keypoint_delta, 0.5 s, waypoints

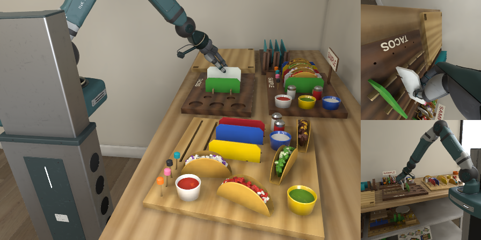R 152 396 1174, 58 73 -35, 32 18 93, 0, tips 15 37 125, 20 52 122, 6 52 120. Base. Camera 495, -3 46 89, 100 6 0

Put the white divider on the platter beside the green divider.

R500508500499499495502500504t500516494i500493497m500493496 B500500500
